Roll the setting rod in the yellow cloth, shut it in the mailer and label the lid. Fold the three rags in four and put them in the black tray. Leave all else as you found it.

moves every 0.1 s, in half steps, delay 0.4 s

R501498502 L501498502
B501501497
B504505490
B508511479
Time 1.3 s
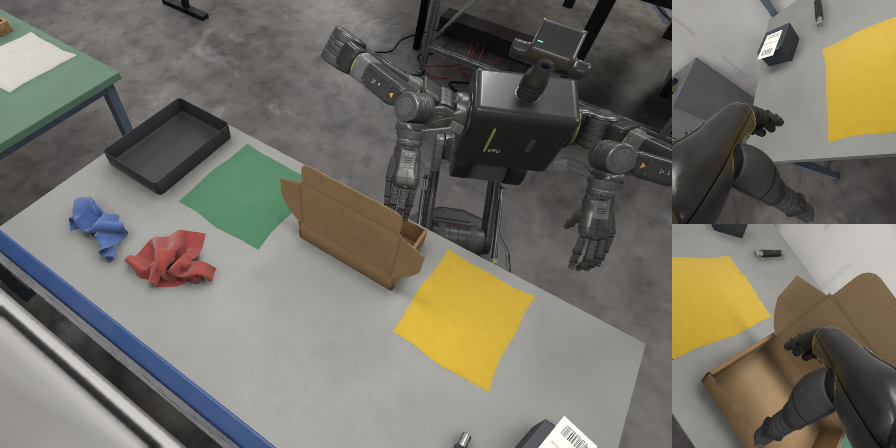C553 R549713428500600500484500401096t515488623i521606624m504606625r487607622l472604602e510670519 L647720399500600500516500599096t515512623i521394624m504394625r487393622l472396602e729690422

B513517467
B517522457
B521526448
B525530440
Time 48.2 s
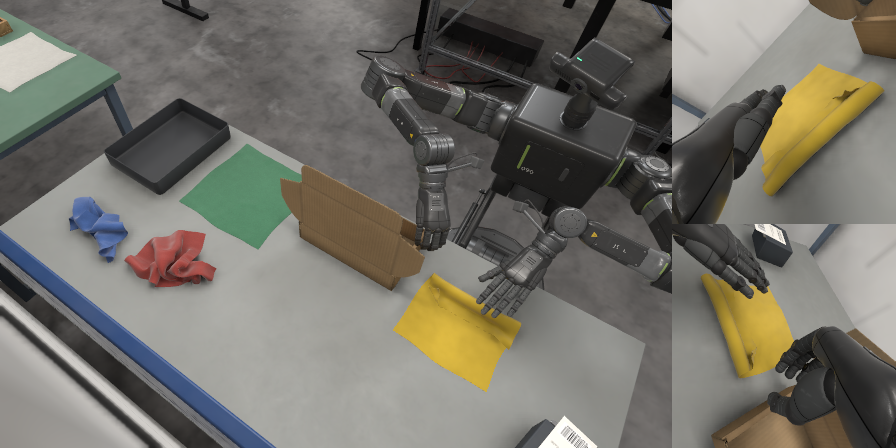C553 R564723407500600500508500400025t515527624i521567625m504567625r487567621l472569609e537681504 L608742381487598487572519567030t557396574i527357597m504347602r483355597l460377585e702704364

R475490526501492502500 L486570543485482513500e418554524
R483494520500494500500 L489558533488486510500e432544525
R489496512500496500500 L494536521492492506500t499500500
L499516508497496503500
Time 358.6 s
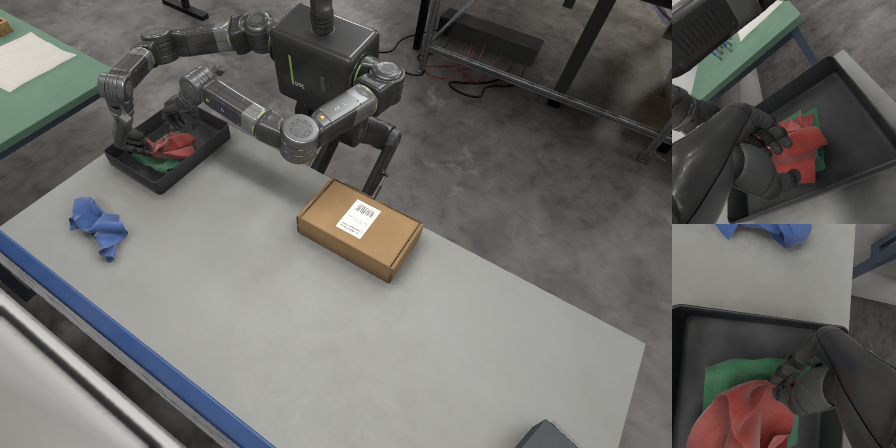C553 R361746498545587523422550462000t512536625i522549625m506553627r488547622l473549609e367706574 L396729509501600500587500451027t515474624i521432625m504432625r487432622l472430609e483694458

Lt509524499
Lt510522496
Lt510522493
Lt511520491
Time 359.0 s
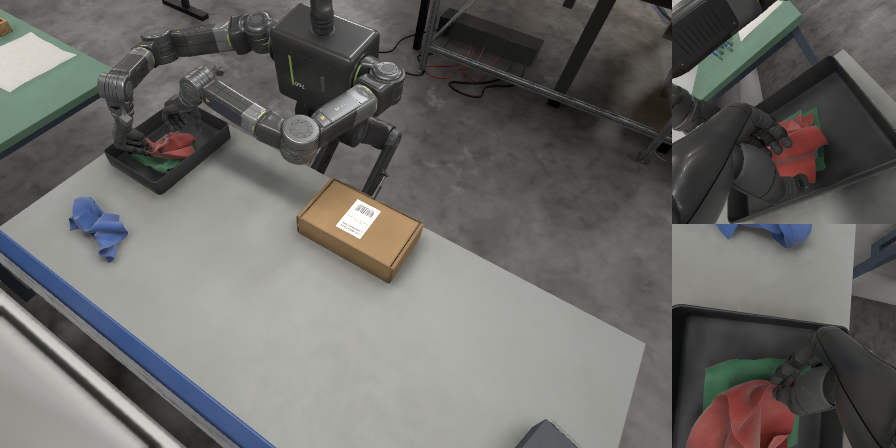C553 R361746498545587523422550462000t512536625i522549625m506553627r488547622l473549609e367706574 L396729509500600500587500451042t523489625i521432625m504432625r487432622l472430609e483694458

Lt512517489
Lt513511491
Lt510506494
Lt509502496
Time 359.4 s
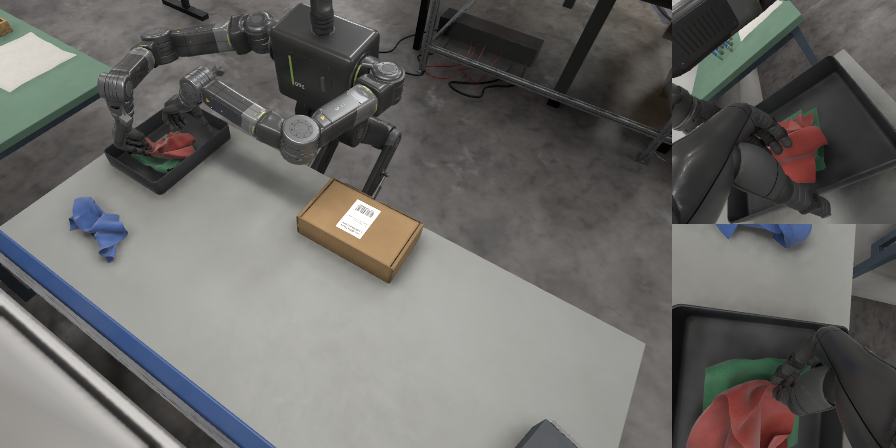C553 R361746498545587523422550462000t512536625i522549625m506553627r488547622l473549609e367706574 L396729508500600500587500451070t535517621i521432625m504432625r487432622l472430609e483694458

Lt512500495
L501498502t513501494
L490498506t513500494e491488511
L478500514t511500495e481474521
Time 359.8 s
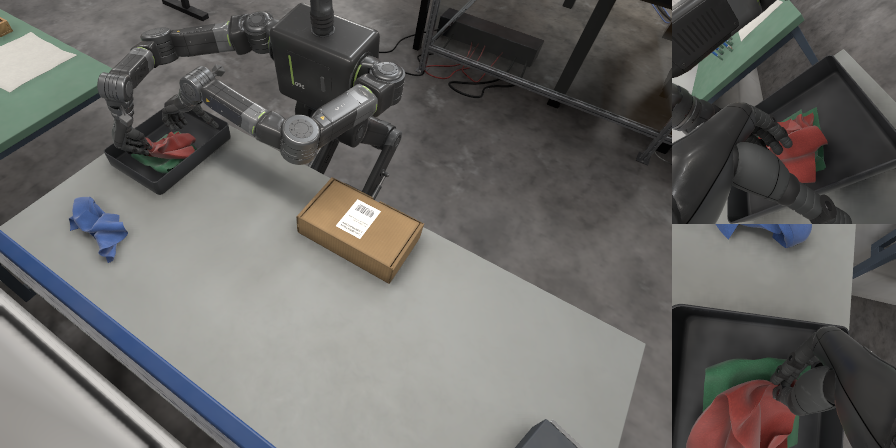C553 R361746498545587523422550462000t512536625i522549625m506553627r488547622l473549609e367706574 L396729508500600500587500451082t549529611i521432625m504432625r487432622l472430609e483694458

L466506521t512500492e470466533
L455512524t512502491e465478542
L455518524t511505489e465500545
L460524523t509502492e465514545
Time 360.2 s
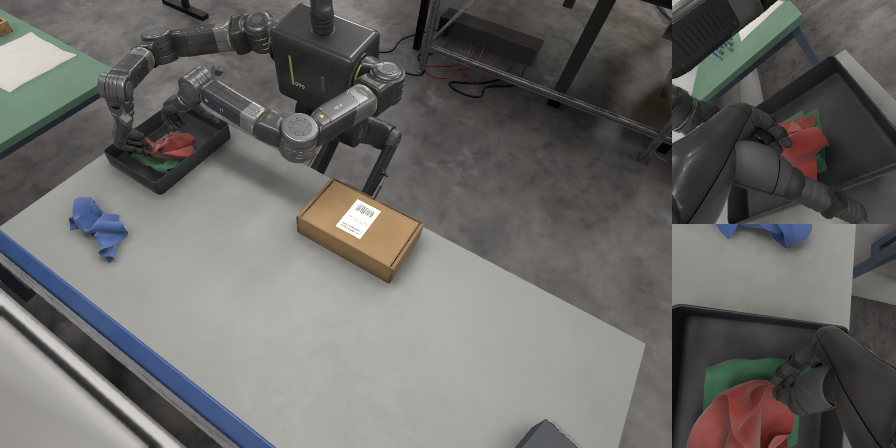C553 R361746498545587523422550462000t512536625i522549625m506553627r488547622l473549609e367706574 L394729509500600500587500452080t565527606i521432625m504432625r487432622l472430609e483694458

L467532520t510503489
L472536516t510502489
L479534512t510502488
L488528510t510499488
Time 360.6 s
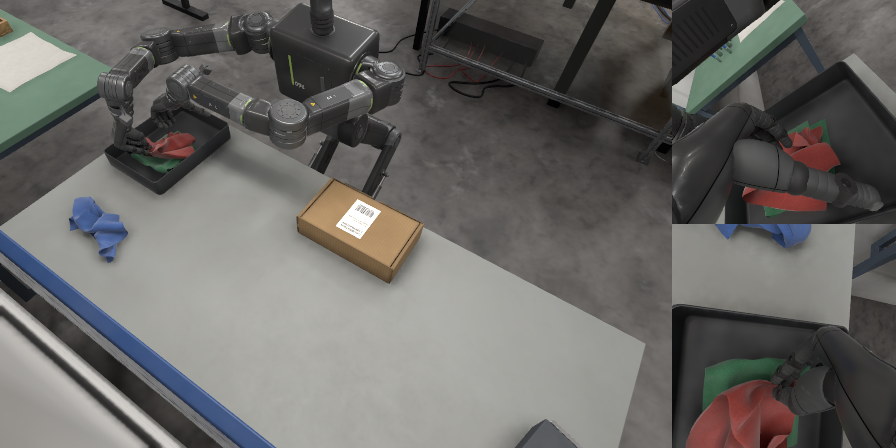C553 R361746498545587522422550462000t512536625i522549625m506553627r488547622l473549609e367706574 L385733514501600500587499451074t580522599i521432625m504432625r487432622l472430609e476689466

L497516505t510498488
L501504502t509497490
Lt506498493
Lt506498492
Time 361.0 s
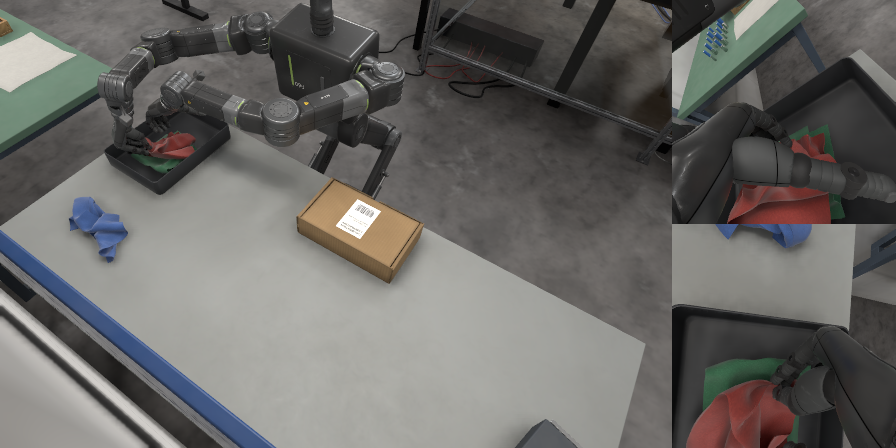C553 R361746498545587523422550462000t512536625i522549625m506553627r488547622l473549609e367706574 L379740517501600500587499451074t592521588i521432625m504432625r487432622l472430609e471694473

hold
Lt503501494
L503500500
L504504499
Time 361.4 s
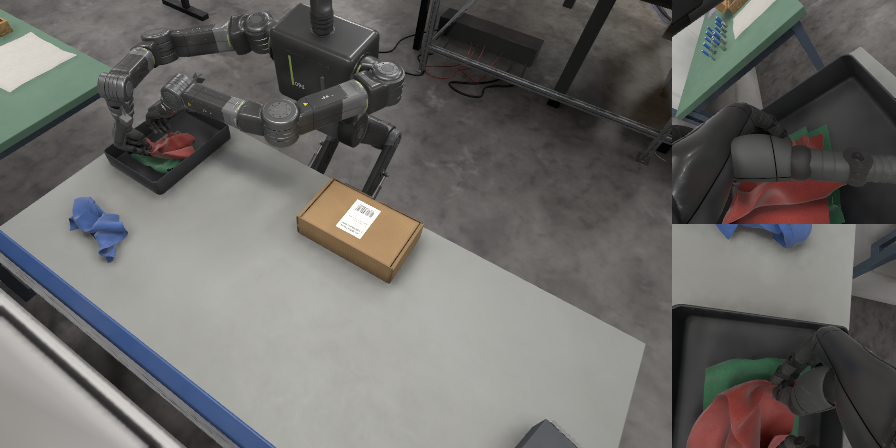C553 R361746498545587523422550462000t512536625i522549625m506553627r488547622l473549609e367706574 L378742517500600500587500451068t603516577i521432625m504432625r487432622l472430609e471695474

L506510498
L509516498
L509520498
L510522497
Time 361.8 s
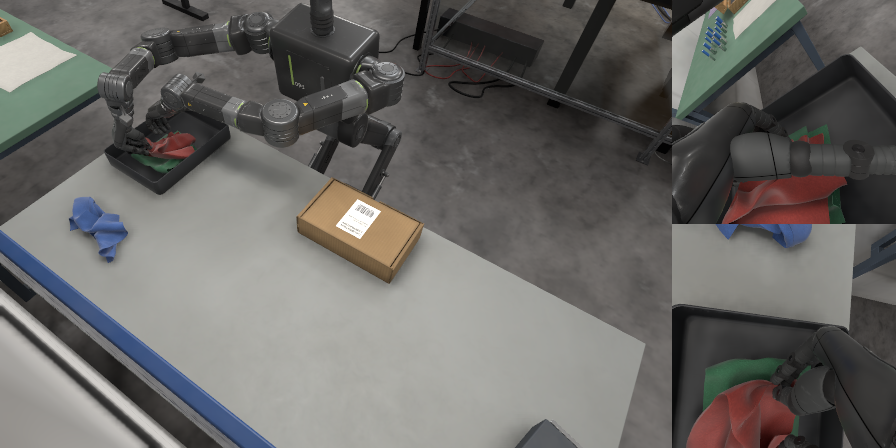C553 R361746498545587523422550462000t512536625i522549625m506553627r488547622l473549609e367706574 L378742517500600500587500451066t607513572i521432625m504432625r487432622l472430609e471695474

L510522497
L510524497
L512522495
L513516494
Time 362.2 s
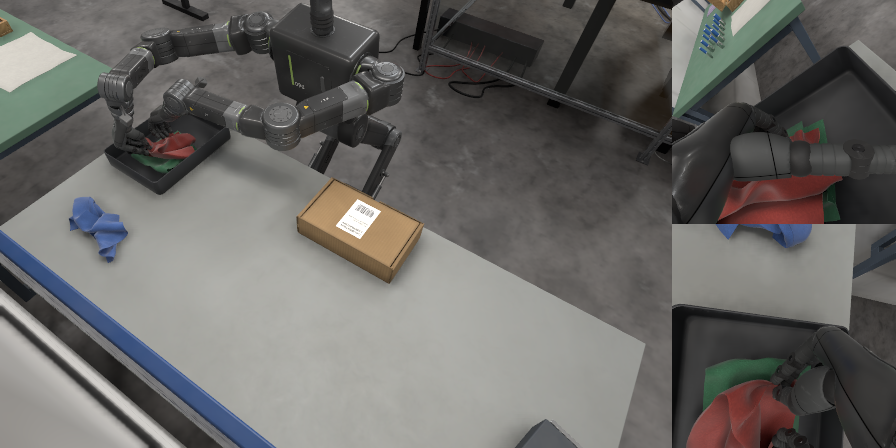C553 R361746498545587523422550462000t512536625i522549625m506553627r488547622l473549609e367706574 L379746517500600500587500451066t607513572i521432625m504432625r487432622l472430609e471698473

L514508491e509498489
L518502490
L522496486
L525496487
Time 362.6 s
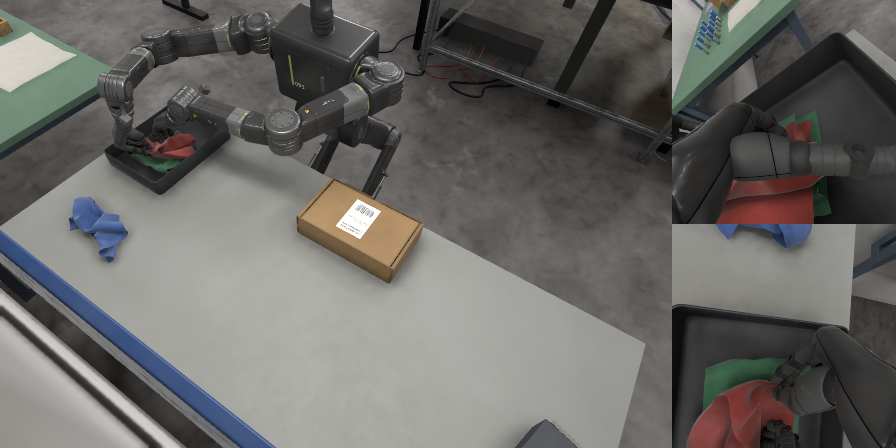C553 R361746498545587523422550462000t512536625i522549625m506553627r488547622l473549609e367706574 L381751516500600500587500451066t607513572i521432625m504432625r487432622l472430609e473701471

L524496485
L522496486
L522492486
L522490486
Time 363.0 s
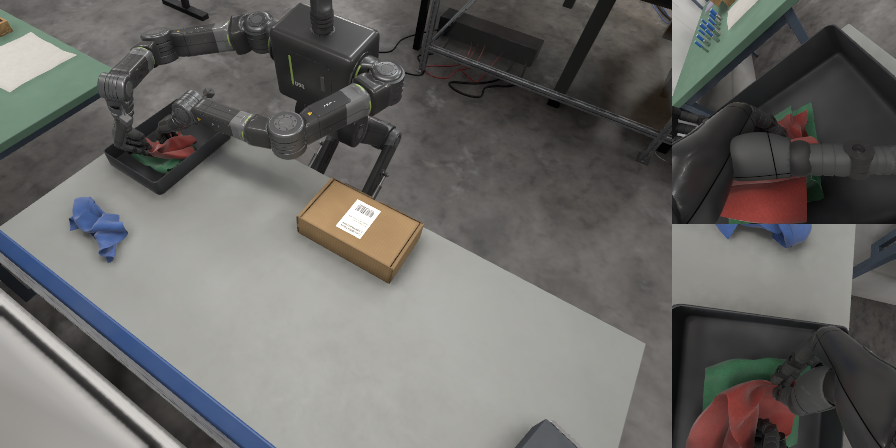C553 R361746498545587523422550462000t512536625i522549625m506553627r488547622l473549609e367706574 L384752513500600500587500451066t607513572i521432625m504432625r487432622l472430609e475700468

L518490487
L515490490
L510492494
hold
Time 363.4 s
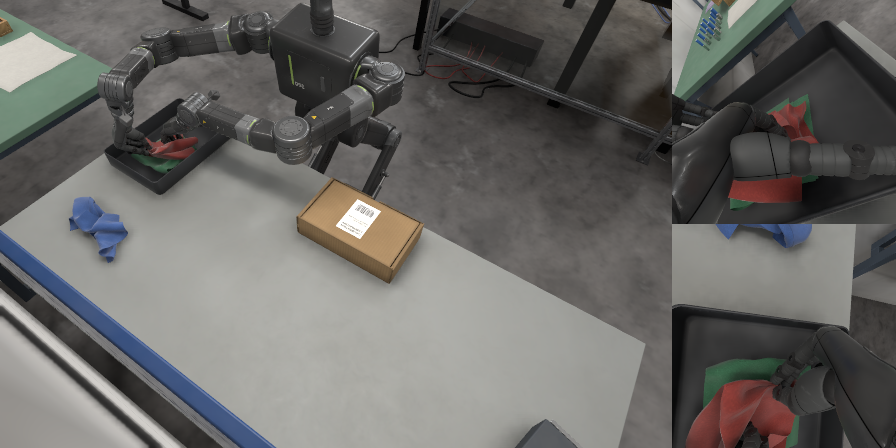C553 R361746498545587523422550462000t512536625i522549625m506553627r488547622l473549609e367706574 L389751510500600500587500451066t607514572i521432625m504432625r487432622l472430609e479700463

hold
hold
L507498499
L510498494
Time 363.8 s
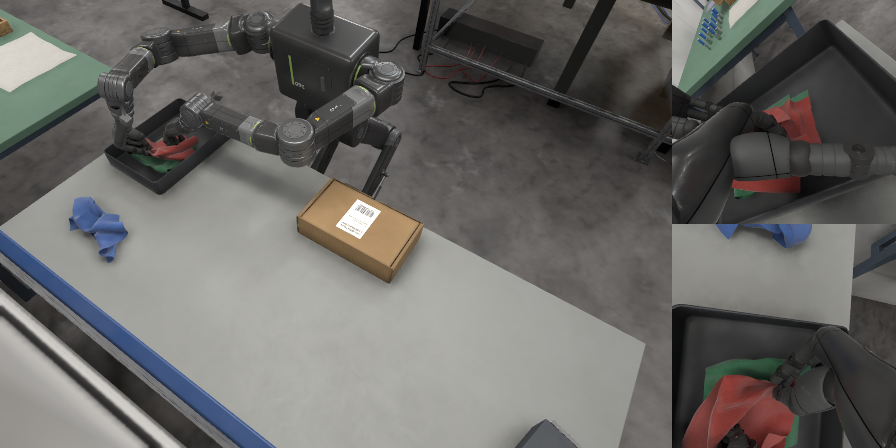C553 R361746498545587523422550462000t512536625i522549625m506553627r488547622l473549609e367706574 L391750508500600500587500451067t607514571i521432625m504432625r487432622l472430609e481699460

L517498489
L521496485
L523496484
L521498482
L521498485
L521496485e514492486
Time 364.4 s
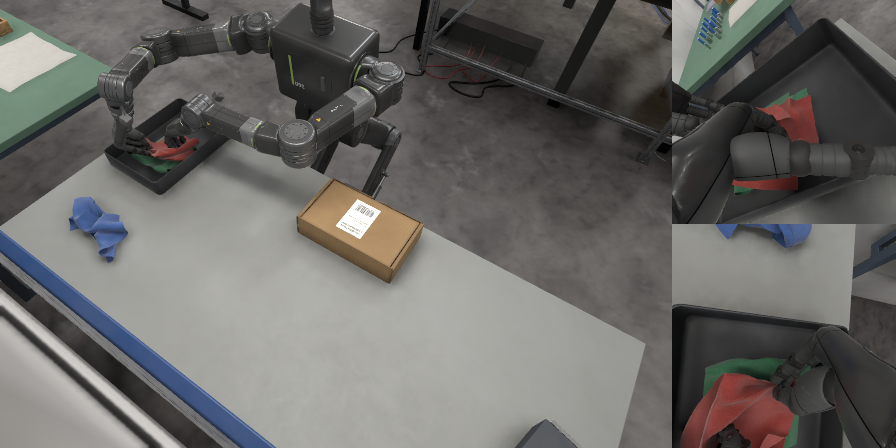C553 R361746498545587523422550462000t512536625i522549625m506553627r488547622l473549609e367706574 L392750507500600500587500451067t607514571i521432625m504432625r487432622l472430609e483699459

L518494487
L514494491
L509496495
hold
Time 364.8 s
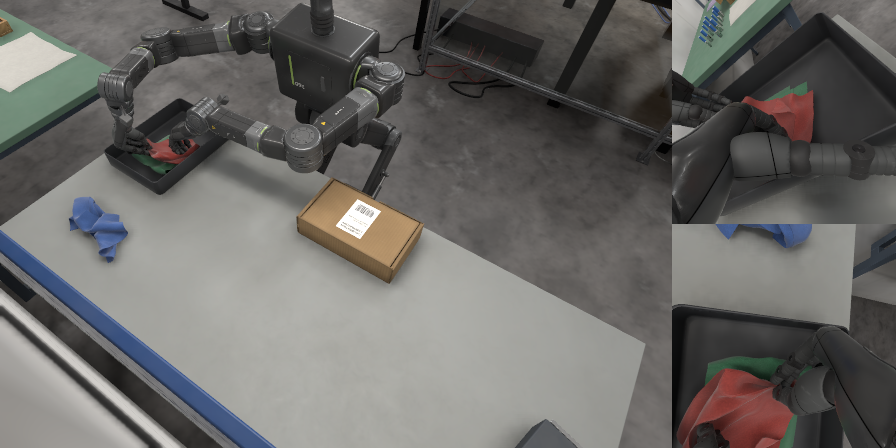C553 R361746498545587523422550462000t512536625i522549625m506553627r488547622l473549609e367706574 L397750504500600500587500451067t607514571i521432625m504432625r487432622l472430609e487699455

L503498500
hold
hold
L503490500
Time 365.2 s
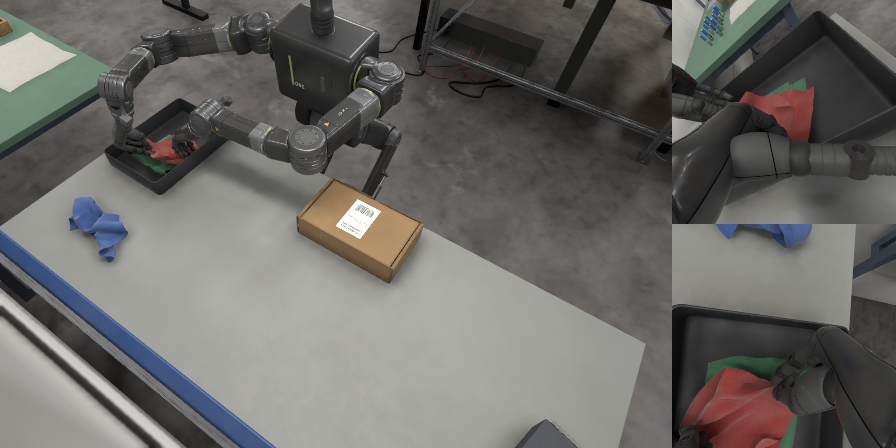C553 R361746498545587523422550462000t512536625i522549625m506553627r488547622l473549609e367706574 L399749501500600500587500451067t607514571i521432625m504432625r487432622l472430609e489698453

L503482500
L504472499
L506468500
L507464499
L507464499
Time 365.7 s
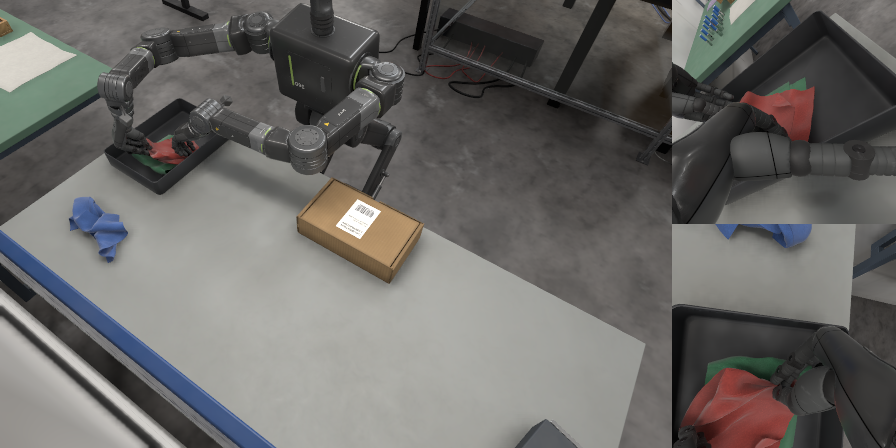C553 R361746498545587523422550462000t512536625i522549625m506553627r488547622l473549609e367706574 L399748501500600500587500451067t607514571i521432625m504432625r487432622l472430609e489698453

L507462499
L508464501
L508464501
L510466502
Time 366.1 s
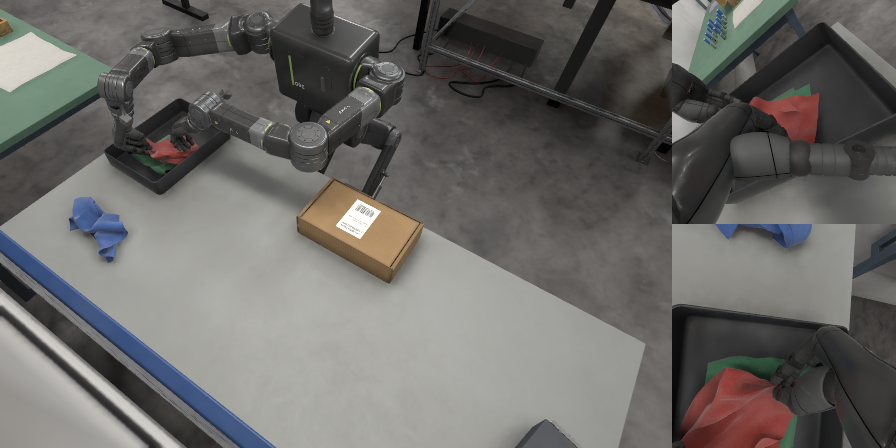C553 R361746498545587523422550462000t512536625i522549625m506553627r488547622l473549609e367706574 L400742501500600500587500451067t607514571i521432625m504432625r487432622l472430609e489695452

L510472502
L508478504
L506486500
hold
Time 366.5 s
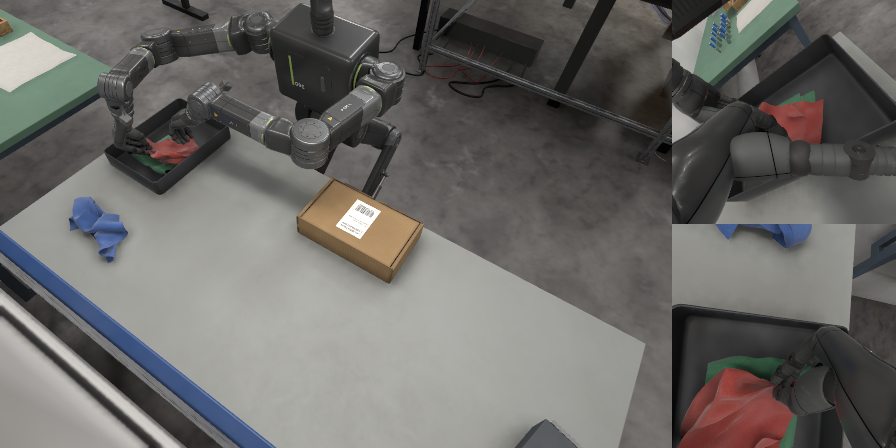C553 R361746498545587523422550462000t512536625i522549625m506553627r488547622l473549609e367706574 L401735501500600500587500451067t607514571i521432625m504432625r487432622l472430609e490692452

L503498500
Le501492502
hold
hold
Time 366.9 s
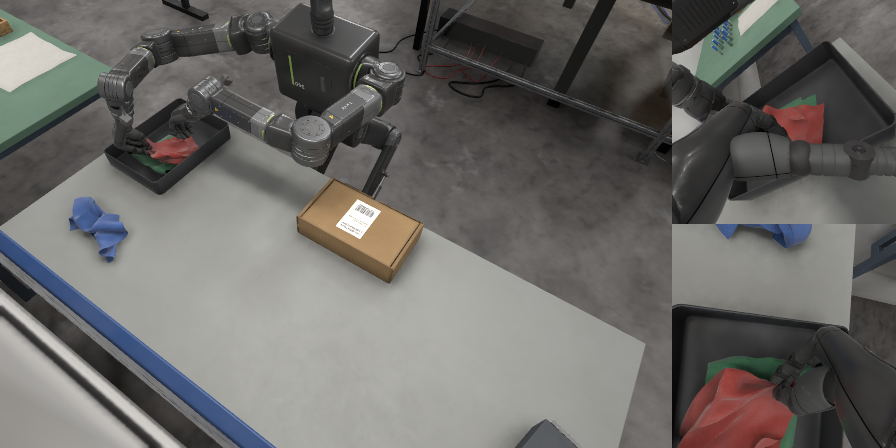C553 R361746498545587523422550462000t512536625i522549625m506553627r488547622l473549609e367706574 L402732501500600500587500451067t607514571i521432625m504432625r487432622l472430609e491689451

R503498500
hold
hold
R504498499498496501500
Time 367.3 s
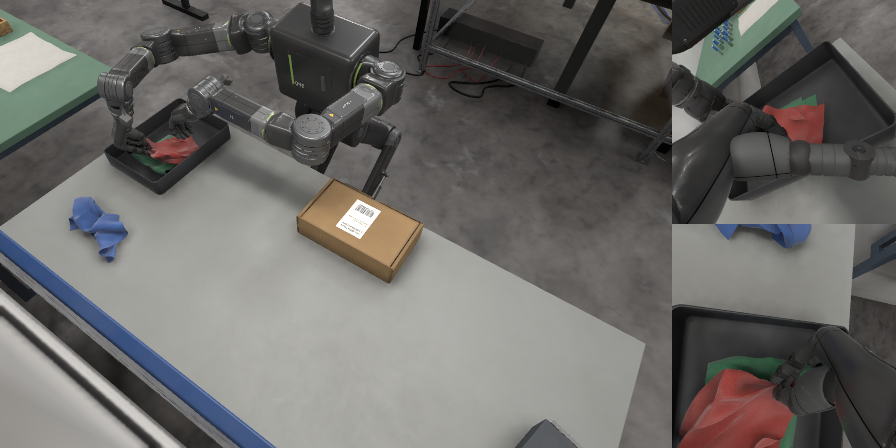C553 R361746498545587523422550462000t512536625i522549625m506553627r488547622l473549609e367706575 L402731501500600500587500451067t607514571i521432625m504432625r487432622l472430609e491688452

R506500495498492501500
R508504491498486501500
R510506487498482501500
R512506487497480503500
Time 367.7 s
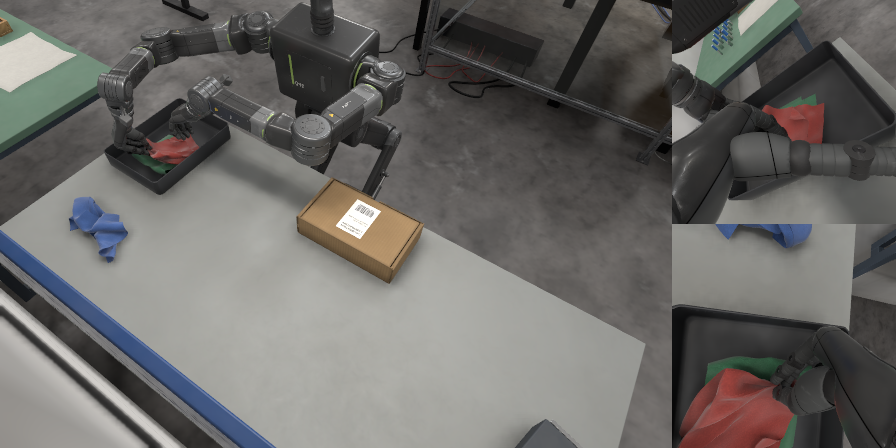C553 R361746498545587523422550462000t512536625i522549625m506553627r488547622l473549609e367706574 L402732501500600500587500451067t607514571i521432625m504432625r487432622l472430609e491688452

R512504487498482504500
R509504489498486504500
R506502492498490501500
hold
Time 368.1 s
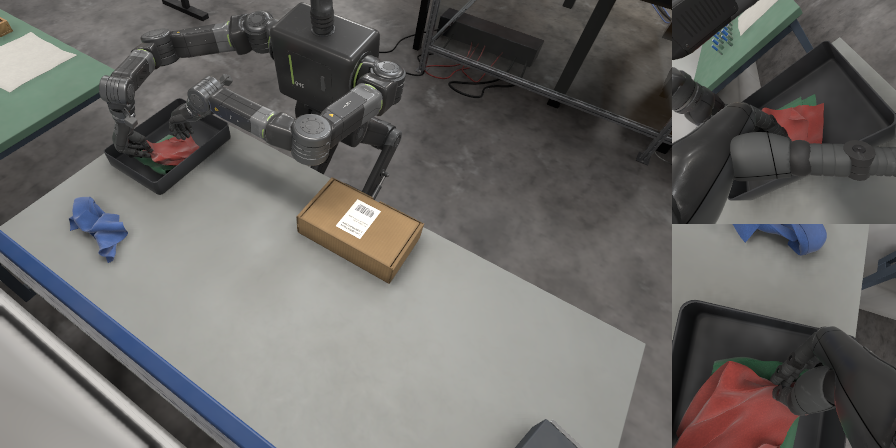C553 R362748496541587526426549453000t512536625i522549625m506553627r488547622l473549609e367706573 L402732501500600500587500451067t607514571i521432625m504432625r487432622l472430609e491688452

R503498500500498500500
hold
hold
Rt506531486i498484493m499491495r500502500l499502500
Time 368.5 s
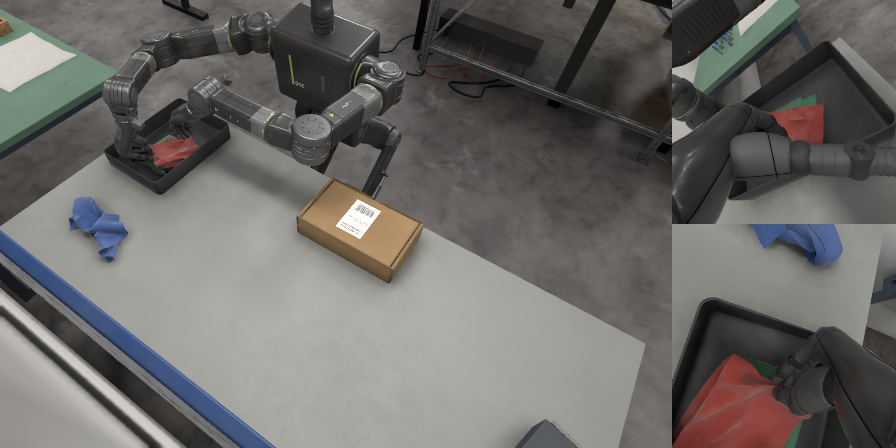C553 R364749494537588529430547446000t512536625i522549625m506553627r488547622l473549609e367707572 L402732501500600500587500451067t607514571i521432625m504432625r487432622l472430609e491688452

R503496500t505513494i499503500m498502497r500507500l498509501
R503494500498498501500t503493500i500517502m499514500r499517501l498517501
Rt504485500i501517500m500519500r500519501l500521500
R503494500498498501500t503480501i501520499m500517500r500514500l501515499
R504494499t501488500i500511498m500508499r501508499
R503494497500498503500t500497500i500505499r500506499l501504499
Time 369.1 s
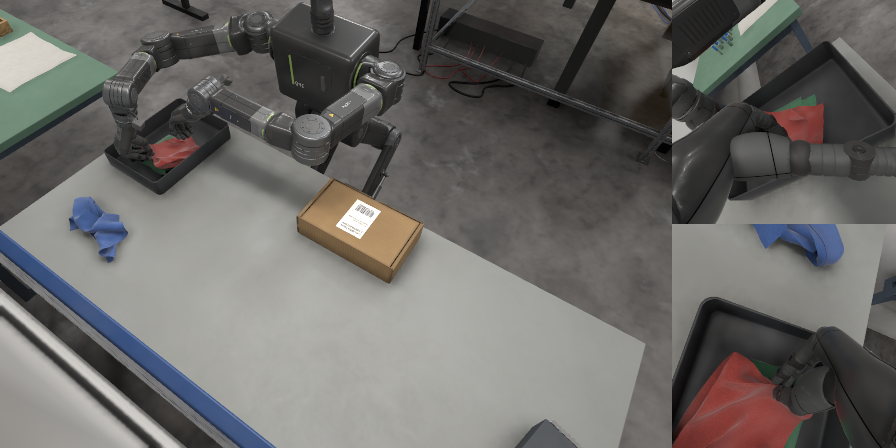C553 R364749494537588529431547446000t511537624i520550625m504553626r488549622l472552610e368707572 L402732501500600500587500451067t607515571i521432625m504432625r487432622l472430609e491688452

R502494499m500499500
R503494500498498501500
R503494500i500500501
R503494500498498501500
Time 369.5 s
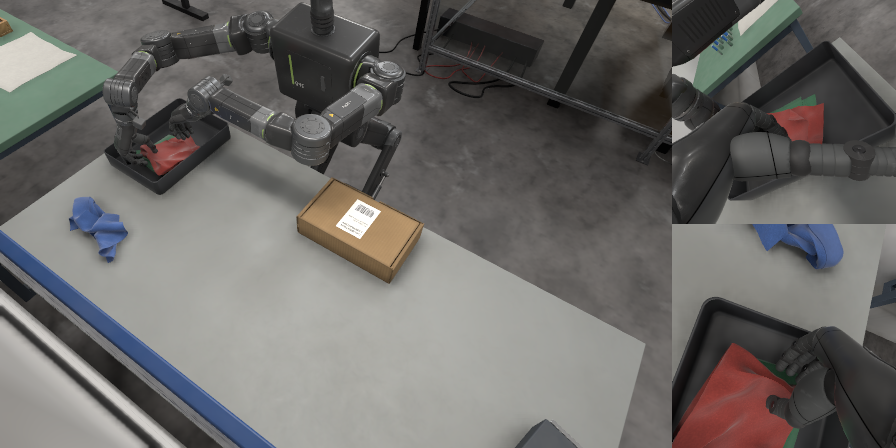C553 R364748494536589529431546444035t516521624i521571625m504573625r488567622l472572609e367707572 L402732501500600500587500451067t607515571i521432625m504432625r487432622l472430609e491688452

R503494500
R503494500
R503496500498500501500
R503496500
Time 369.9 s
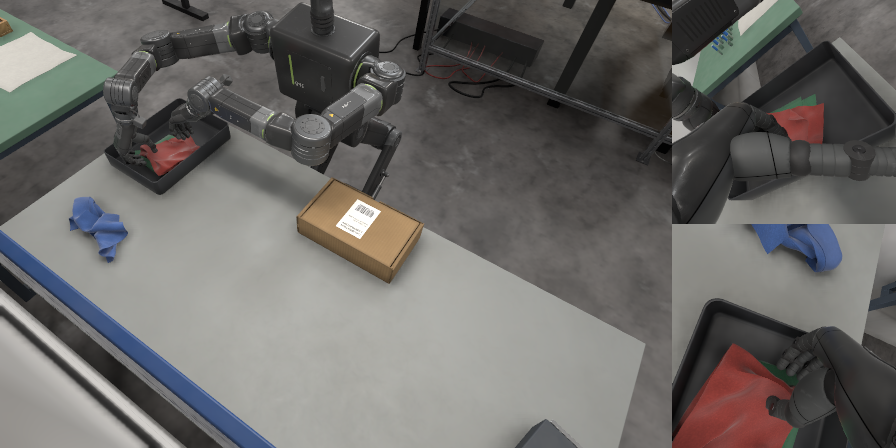C553 R364748494535589529431545443034t515522624i521571625m504572625r487571622l472574609e367707572 L402732501500600500587500451067t607515571i521432625m504432625r487432622l472430609e491688452

hold
hold
R503490500500496503500 L510492494500498503500t476505527i500488500m500488500r500488500l500488500
R503482500497494505500 L520486483500496503500t445501546
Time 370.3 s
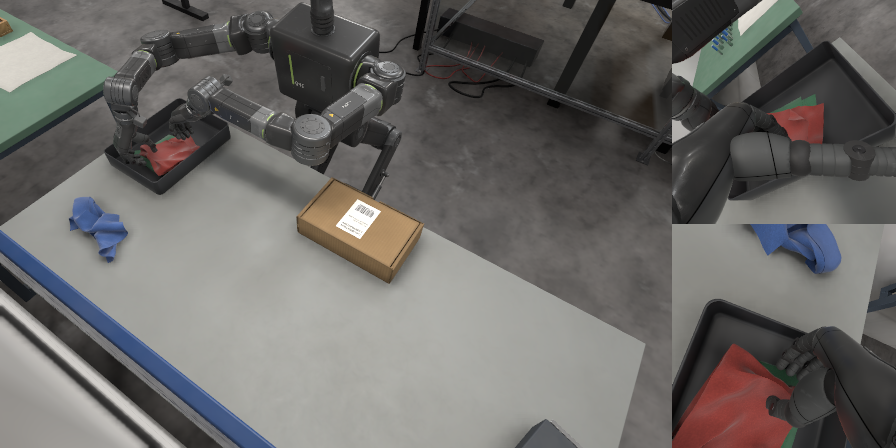C553 R364747494534590528431544442034t515522624i521572626m504572625r487571622l472574609e367707572 L402732501500600500587500451067t607515571i521432625m504432625r487432622l472430609e491688452

R504470502494492508500 L528480471501494504500t415487549
R503462503492490509500 L533476467503494503500t429481529
R503458503492488509500 L533474467504494505500l500499500
R501456504492486506500 L532476470503494503500t486486501
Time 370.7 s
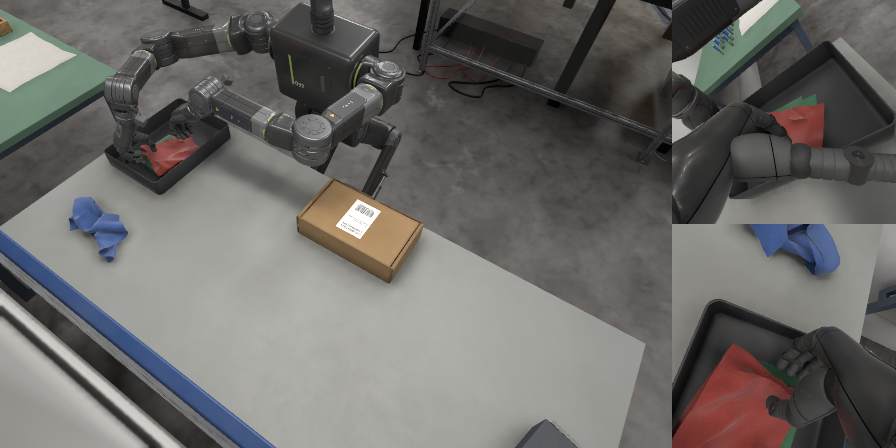C553 R363746494533590528432543441034t515522624i521572626m504572625r487571622l472574609e367707572 L403731501499600500588501452076t596518585i521427625m504427626r487427622l472425609e491688451

R498456507492486506500 L531480471501494504500t497489500
R497454513494486505500 L528480474501494504500t499490500
R495454519494488505500 L525482474t500494500
R494452524494488505500 L525482477501496502500t500494500i500504500m500502499
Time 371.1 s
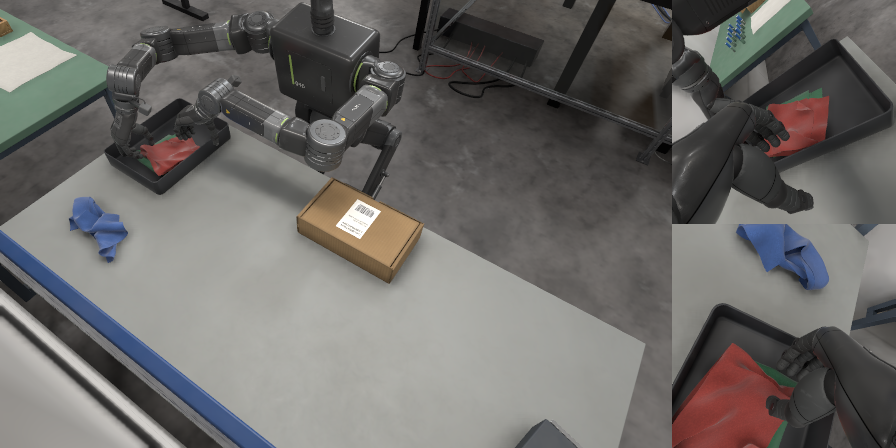C553 R363739494525593525434536434034t515522624i521572626m504572625r487571622l472574609e367705575 L409727494496600502590504456066t516501625i521420625m504421625r487420622l472418609e499687446

R492452528494488505500 L523484478501496502500t500499500i500500501m500500499
R492450531494488505500 L521484482503496503500t500499500m501500500
R492458528495490504500 L517488486503496503500t500491499i500503500m500501500e518494493
R495468519497492503500 L511492491t500498500i500500499m500499501
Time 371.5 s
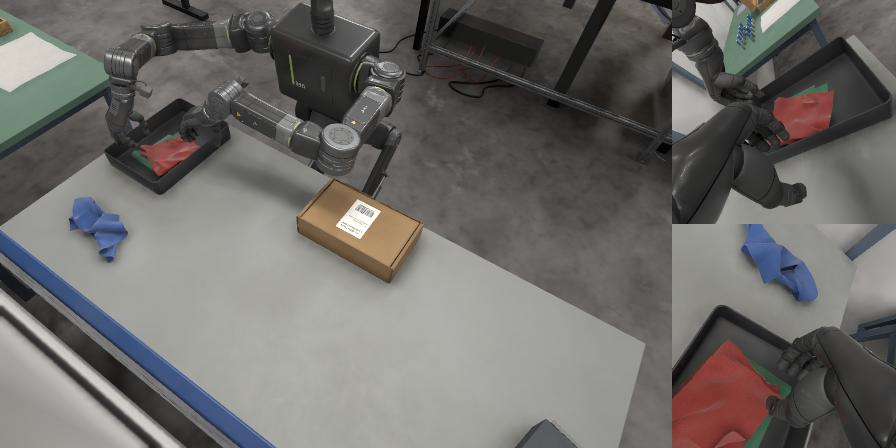C553 R362730497519596523439530426034t515522624i521572626m504572625r487571622l472574609e367702578 L414723488494600502591506459055t515490625i521420625m504421625r487420622l472418609e507687442

R499484511 L506496495t500498500
R501492504500498500500 L504496499i500497500m500499500
hold
hold
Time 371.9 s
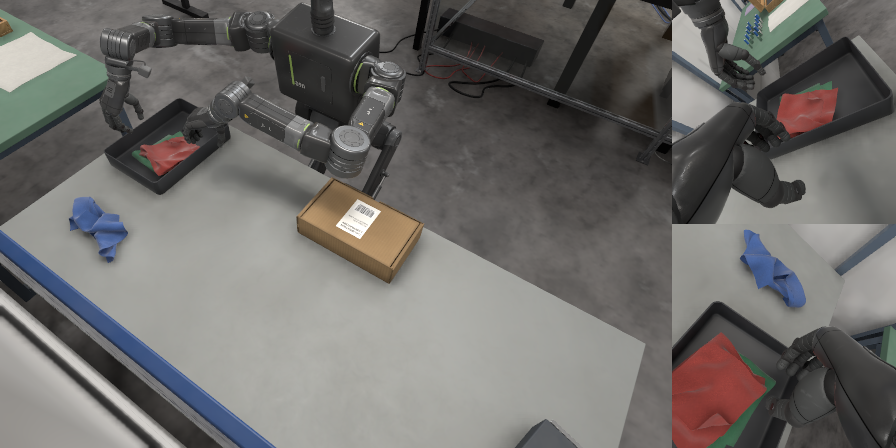C553 R359721502514597520445525420034t515522624i521572626m504572625r487571622l472574609e367699584 L417721485492600504592509462048t515485624i521423626m504422625r487420622l472418609e512686440

R514504504500494500500 L503498500
R525512505502488499500
R537520510503480500500e502500514
R543526511504474499500e503500519
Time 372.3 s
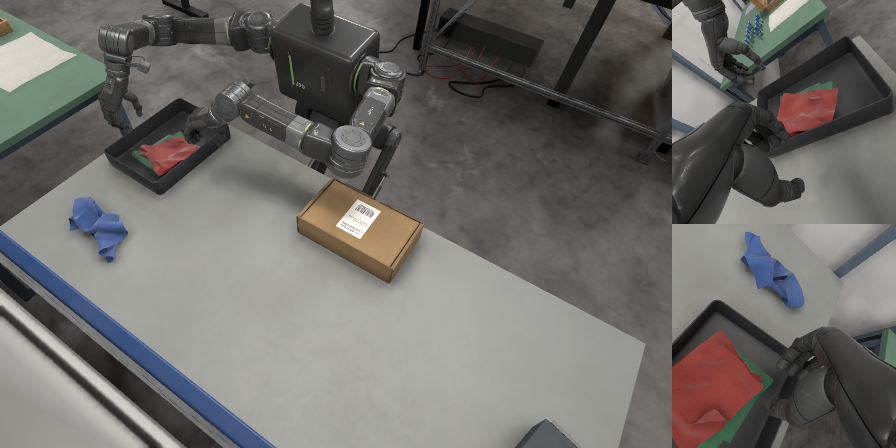C553 R359720503514597520446525419034t515522624i521572626m504572625r487571622l472574609e367698585 L417720484492600504592509462050t515485625i521420625m504421625r487420622l472418609e513686439

R546532514504470499500
R543536511503470497500
R537538513504470499500
R532538513504470499500
